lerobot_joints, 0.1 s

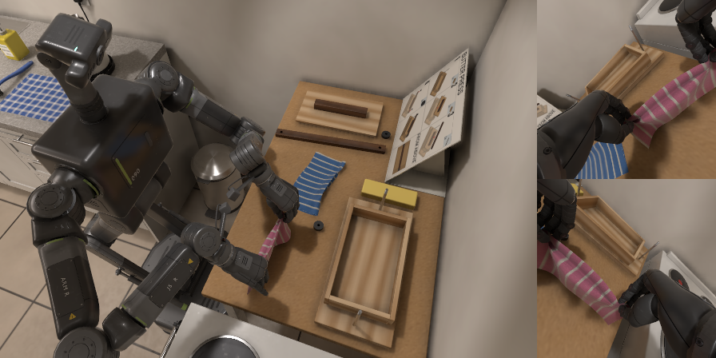R joints 78 48 -84 124 45 -79 72, 443 -141 111, -1 0 -100, 100 10 -1, 0, tips 15 37 123, 22 50 125, 4 49 125, -12 47 121, -27 87 110. L joints 43 16 -43 117 20 -104 42, 450 50 110, -1 1 -100, -98 18 1, 0, tips 18 -45 122, 21 -61 124, 4 -51 126, -13 -52 122, -28 -54 109. Torso joints 316. Base. Camera 659 -444 1045, -25 52 -81, 93 35 -6
{"right_j1.pos": 77.6, "right_j2.pos": 48.1, "right_j3.pos": -84.0, "right_j4.pos": 123.8, "right_j5.pos": 45.2, "right_j6.pos": -79.1, "right_j7.pos": 72.5, "right_grip.pos": 0, "right_thumb_x.pos": 14.5, "right_thumb_y.pos": 36.7, "right_thumb_z.pos": 123.2, "right_index_x.pos": 21.6, "right_index_y.pos": 49.6, "right_index_z.pos": 125.2, "right_middle_x.pos": 3.8, "right_middle_y.pos": 49.3, "right_middle_z.pos": 124.8, "right_ring_x.pos": -12.0, "right_ring_y.pos": 47.2, "right_ring_z.pos": 121.5, "right_little_x.pos": -27.4, "right_little_y.pos": 87.4, "right_little_z.pos": 109.7, "left_j1.pos": 42.7, "left_j2.pos": 15.8, "left_j3.pos": -43.4, "left_j4.pos": 116.7, "left_j5.pos": 19.7, "left_j6.pos": -104.2, "left_j7.pos": 41.6, "left_grip.pos": 0, "left_thumb_x.pos": 18.0, "left_thumb_y.pos": -44.8, "left_thumb_z.pos": 122.0, "left_index_x.pos": 20.9, "left_index_y.pos": -60.6, "left_index_z.pos": 124.1, "left_middle_x.pos": 4.5, "left_middle_y.pos": -51.5, "left_middle_z.pos": 126.1, "left_ring_x.pos": -12.5, "left_ring_y.pos": -52.0, "left_ring_z.pos": 121.9, "left_little_x.pos": -28.1, "left_little_y.pos": -54.3, "left_little_z.pos": 109.5, "t1.pos": 316.3, "forward.pos": 0.0, "left.pos": 0.0, "turn_left.pos": 0.0}

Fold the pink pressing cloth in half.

{"right_j1.pos": 75.3, "right_j2.pos": 46.4, "right_j3.pos": -85.9, "right_j4.pos": 117.6, "right_j5.pos": 42.1, "right_j6.pos": -74.0, "right_j7.pos": 70.7, "right_grip.pos": 0, "right_thumb_x.pos": 16.3, "right_thumb_y.pos": 48.0, "right_thumb_z.pos": 119.4, "right_index_x.pos": 20.3, "right_index_y.pos": 40.9, "right_index_z.pos": 121.4, "right_middle_x.pos": 4.3, "right_middle_y.pos": 46.0, "right_middle_z.pos": 123.1, "right_ring_x.pos": -12.0, "right_ring_y.pos": 47.1, "right_ring_z.pos": 121.4, "right_little_x.pos": -27.4, "right_little_y.pos": 89.4, "right_little_z.pos": 109.5, "left_j1.pos": 41.4, "left_j2.pos": 16.2, "left_j3.pos": -44.2, "left_j4.pos": 110.7, "left_j5.pos": 18.3, "left_j6.pos": -97.0, "left_j7.pos": 40.0, "left_grip.pos": 0, "left_thumb_x.pos": 16.6, "left_thumb_y.pos": -52.8, "left_thumb_z.pos": 118.9, "left_index_x.pos": 20.8, "left_index_y.pos": -57.9, "left_index_z.pos": 123.1, "left_middle_x.pos": 4.8, "left_middle_y.pos": -44.7, "left_middle_z.pos": 122.8, "left_ring_x.pos": -12.5, "left_ring_y.pos": -52.6, "left_ring_z.pos": 121.9, "left_little_x.pos": -27.9, "left_little_y.pos": -55.0, "left_little_z.pos": 109.4, "t1.pos": 315.9, "forward.pos": 0.0, "left.pos": 0.1, "turn_left.pos": 0.0}
